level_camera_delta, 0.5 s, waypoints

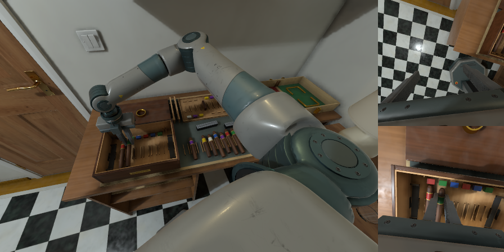R -281 548 352, 0 100 0, 98 0 21, 18. L -556 334 42, 0 100 0, 80 0 60, 128. Base. Head -37 50. Camera 1436, 0 77 64, 100 0 0

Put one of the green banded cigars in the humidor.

R500521500500500500498 L500500500500500500500 B500500500 E501500
